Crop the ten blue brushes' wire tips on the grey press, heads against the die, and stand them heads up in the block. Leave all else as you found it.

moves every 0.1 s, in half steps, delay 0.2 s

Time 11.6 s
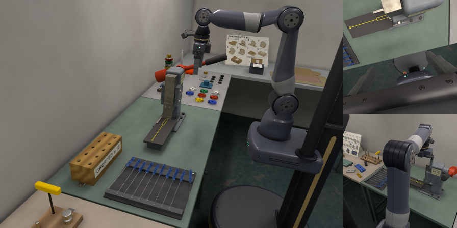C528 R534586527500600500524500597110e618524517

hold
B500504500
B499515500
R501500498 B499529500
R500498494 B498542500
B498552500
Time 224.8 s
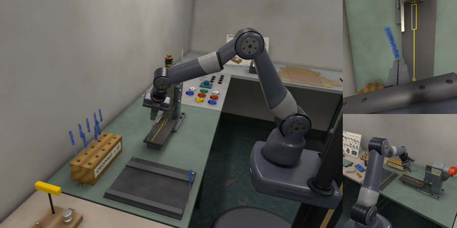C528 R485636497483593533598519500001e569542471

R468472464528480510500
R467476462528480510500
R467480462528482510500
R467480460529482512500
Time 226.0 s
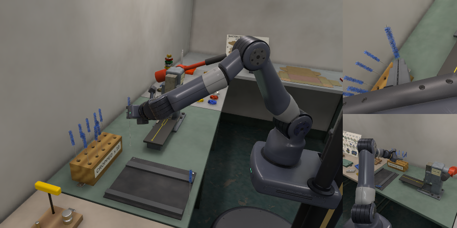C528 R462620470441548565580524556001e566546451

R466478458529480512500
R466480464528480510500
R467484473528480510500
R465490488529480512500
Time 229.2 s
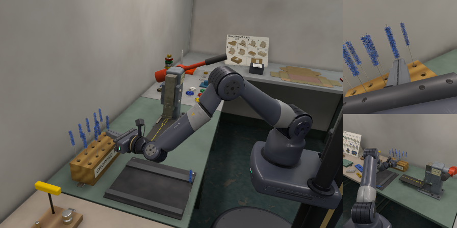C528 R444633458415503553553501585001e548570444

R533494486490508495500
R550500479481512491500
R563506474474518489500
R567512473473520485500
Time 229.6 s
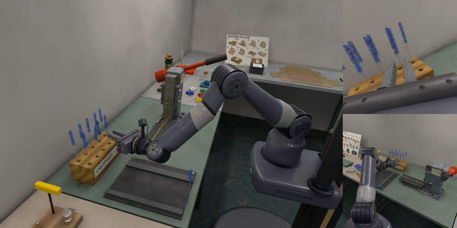C528 R449633456418508556557504582018e550567442

R566514476470520484500
R566514476470520484500
R568514475471520486500
R566516476471520486500
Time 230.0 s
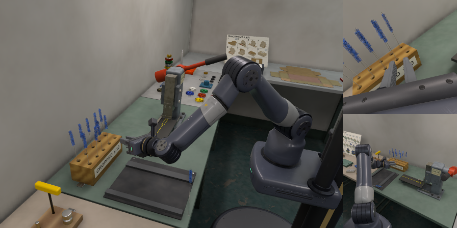C528 R463636450429530563569514571018e558559437

R566516476471520486500
R565514474471520486500
R567514471471520486500
R567514471471520486500
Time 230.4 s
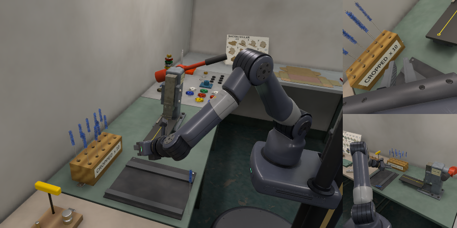C528 R477640444443551564580520556018e564553435

R567516473470522484500
R567514471470520484500
R568514469471520486500
R568514471471520486500
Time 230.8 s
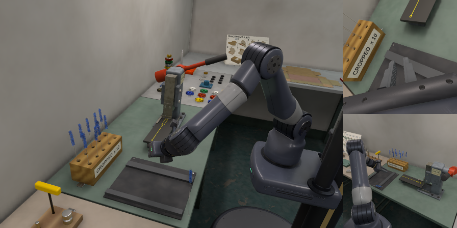C528 R492644438459571558590521539018e570547435

R567512471470520484500
R566512469470520484500
R566512469471520486500
R566512469471520486500
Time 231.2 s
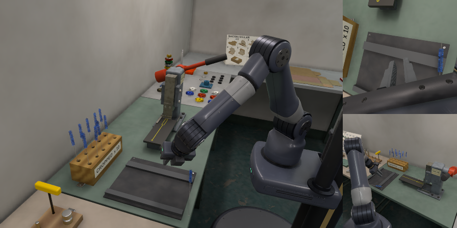C528 R507647431476586545596517520018e576542437

R564514470471520486500
R558520472471520486500
R549526475471518486500
R531528484478514488500
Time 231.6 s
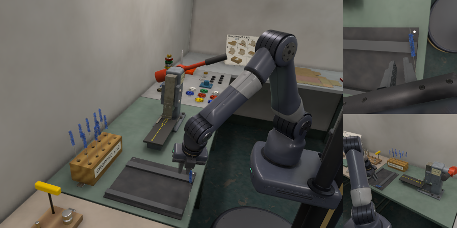C528 R521651424491596527600509503018e580539440

R515526493485510492500
R506516498
R502504501498502499500
hold
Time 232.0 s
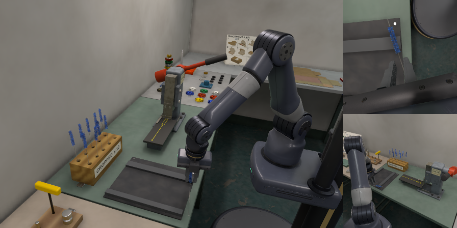C528 R527657420500599513600501492018e579539441

hold
hold
R501498502
R501500502
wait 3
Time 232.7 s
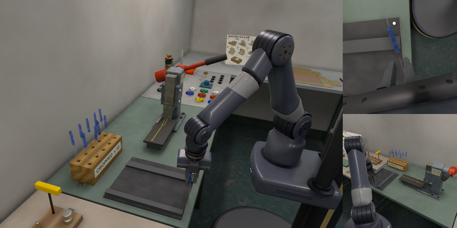C528 R527657420501599512600500492018e579539441

R502512506
R502528508
R500532506
R501524504
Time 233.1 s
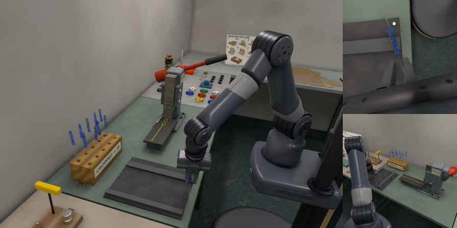C528 R527659421501599513600500492018e578539441

R501514504
hold
hold
hold
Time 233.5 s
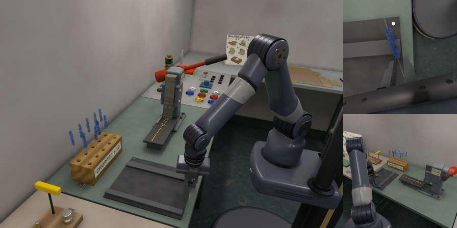C528 R527664422501599513600500492018e575542440

R502498501500500500482
hold
hold
hold
hold
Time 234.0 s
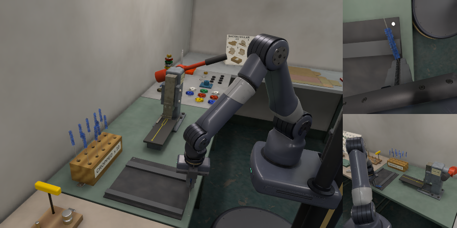C528 R527664422501599513600500492002e575542440

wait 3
R500482500
R500460500
R501432502
R501416504
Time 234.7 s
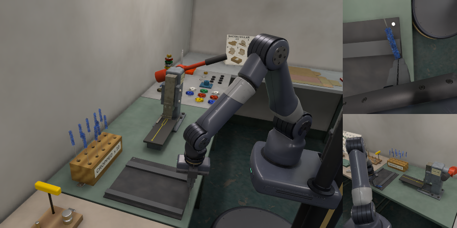C528 R527662422501599513600500492001e576541440

R496428516
R489454533498502501500
R478478559498504501500
R470496580498506501500
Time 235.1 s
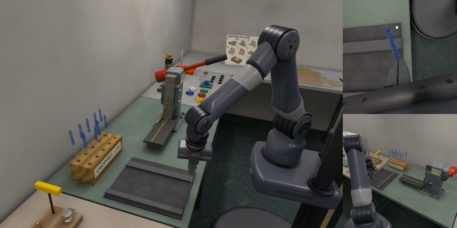C528 R526649422501599512600500492001e583535445

R463504593496506501500
R463504597496508501500
R463504597496508501500
R463504597496506501500
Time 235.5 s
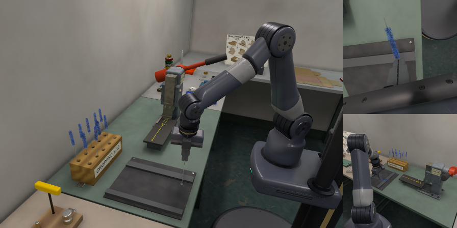C528 R520645439501599510599500488001e582534452

R463504597496506501500
R463504597498508501500
R463504597498508501500
R463504597497506503500
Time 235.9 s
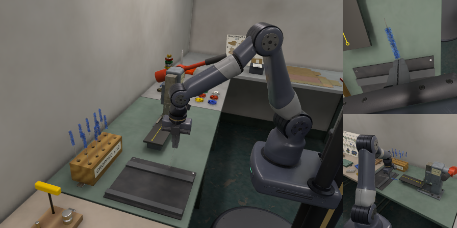C528 R511646460501600506598500483001e577536462

R463504597497506503500
R462504595496508501500
R462504595496508501500
R468508593498506501500
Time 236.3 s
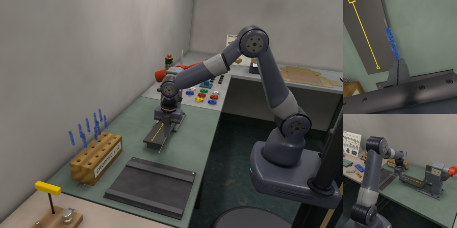C528 R503647478500600504598500478001e571541472

R481516583
R495524566501502502500
R504522547
R507520531
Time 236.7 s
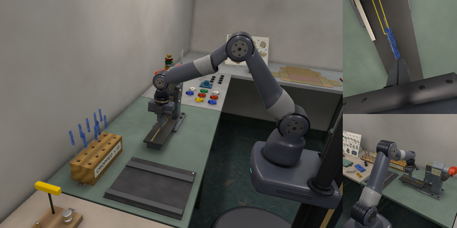C528 R495650501501600501596500473001e564548482

R505510515
R503502503500500500500
hold
hold
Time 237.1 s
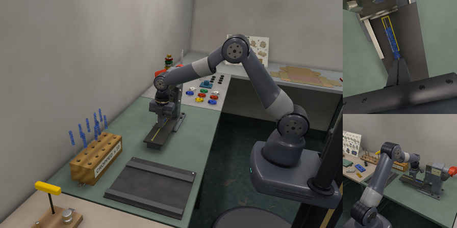C528 R495654509500600501596500472001e563550486

hold
hold
hold
R504498499
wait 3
R502500501
R504500505
R505500509
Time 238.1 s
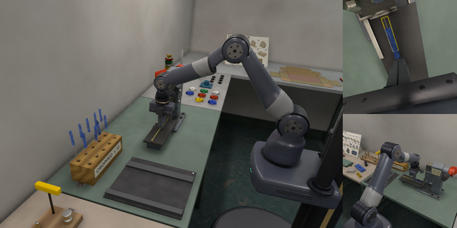C528 R495654508500600501596500472001e563550486

R505500511
R506500513
R506498513
R503498511
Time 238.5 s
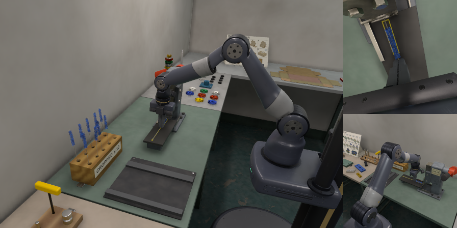C528 R496654510500600501596500473001e563550487

R503498511
R505498511
R504498507
hold
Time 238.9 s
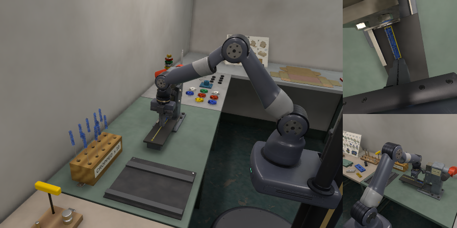C528 R496654512500600501596500472001e564551488

hold
R503498503500502500517
hold
R502496501
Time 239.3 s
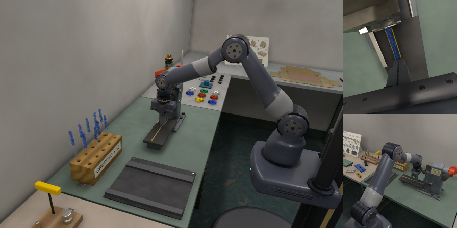C528 R497654513500600501596500472001e564551489

R502492499
R504478499
R510462497
R531446493
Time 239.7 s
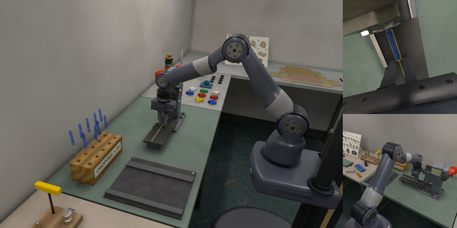C528 R497653514500600501596500472018e564550489

R555436487
R572432482
R578430482
R582426488
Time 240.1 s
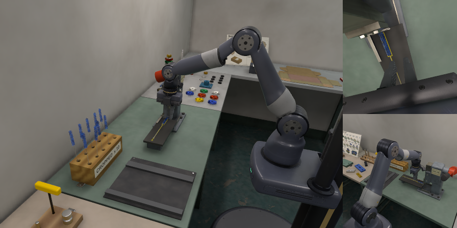C528 R505641512500600501596500472018e572543486

R580424496
R576424510
R570424525
R565422541
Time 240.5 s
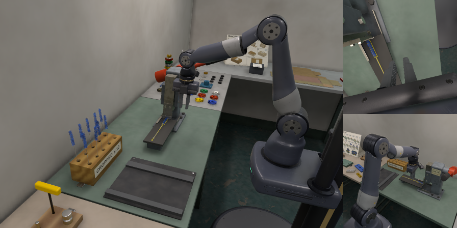C528 R523625510500600501596501472018e590531480

R554424555
R548428567
R541432573
R540432576498500501500
